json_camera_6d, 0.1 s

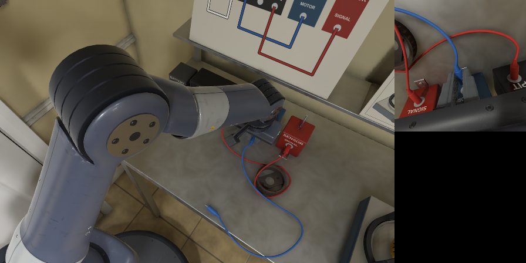R 162 18 721, 13 37 92, -83 -47 30, 11. Base. Camera 671, -1 -54 -84
{"arm": {"position": [0.162, 0.018, 0.721], "rotation": [-0.547, 0.802, -0.241, -0.827, -0.473, 0.304], "gripper": 0.011}, "base": [0.000, 0.000, 0.000]}

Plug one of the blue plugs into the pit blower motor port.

{"arm": {"position": [0.167, 0.011, 0.729], "rotation": [-0.545, 0.806, -0.231, -0.827, -0.471, 0.307], "gripper": 0.000}, "base": [0.000, 0.000, 0.000]}
